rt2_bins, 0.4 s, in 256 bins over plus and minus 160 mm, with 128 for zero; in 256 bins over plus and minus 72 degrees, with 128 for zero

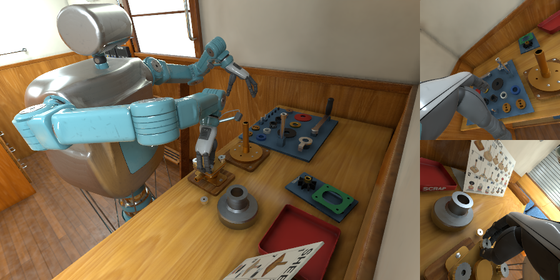R 412 -34 938, 0 0 -100, -14 -99 0, 16, tips 14 29 124, 24 60 126, 6 59 125. L 440 356 1042, 0 0 -100, -100 0 0, 96, tips 15 12 123, 21 -106 124, 4 -106 125. Base. Camera 630 -548 1397, -31 78 -54, 95 31 -9

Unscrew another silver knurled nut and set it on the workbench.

0 128 128 128 128 128 216 254 128 129 127 127 127 127 128 127 127 128 128 128 128 128 128 0 128 128 128 128 128 128 128 128 128 128 128 128
